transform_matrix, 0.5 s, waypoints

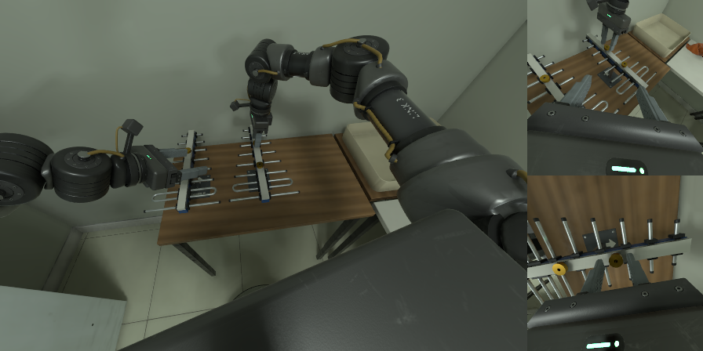R 645 -192 191, 2 13 -99, 98 -17 0, 40. L 487 35 321, 37 -76 -53, -90 -44 0, 80. Base. Head -21 53. Camera 120 -26 685, 57 -21 -80, -35 -94 0
right matrix: 0.173 0.985 0.019 0.645 0.976 -0.174 0.128 -0.192 0.130 -0.003 -0.992 0.191; gripper: 0.040
left matrix: 0.237 -0.897 0.374 0.487 -0.473 -0.443 -0.762 0.035 0.848 0.004 -0.529 0.321; gripper: 0.080
base: 0.000 0.000 0.000
head: -0.358 0.921

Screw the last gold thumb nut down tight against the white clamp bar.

right matrix: 0.107 0.994 0.000 0.647 0.994 -0.107 0.003 -0.192 0.003 0.000 -1.000 0.181
left matrix: 0.237 -0.896 0.376 0.487 -0.473 -0.444 -0.761 0.035 0.848 0.003 -0.529 0.321
